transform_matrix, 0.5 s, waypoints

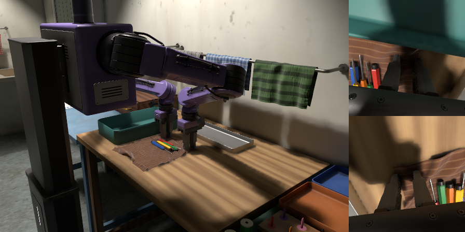R 432 -63 13, 0 0 -100, -100 0 0, 25. L 430 98 14, 0 0 -100, 100 -1 0, 25. Base. Camera -330 -939 536, 58 75 -32, 79 -62 -1
right matrix: -0.003 -1.000 0.002 0.432 -1.000 0.003 0.000 -0.063 0.000 -0.002 -1.000 0.013; gripper: 0.025
left matrix: 0.009 1.000 -0.003 0.430 1.000 -0.009 0.001 0.098 0.001 -0.003 -1.000 0.014; gripper: 0.025
base: 0.000 0.000 0.000

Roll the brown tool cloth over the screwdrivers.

right matrix: -0.003 -1.000 0.003 0.432 -1.000 0.003 0.000 -0.064 0.000 -0.003 -1.000 0.013
left matrix: 0.008 1.000 -0.003 0.429 1.000 -0.008 0.000 0.098 0.000 -0.003 -1.000 0.013
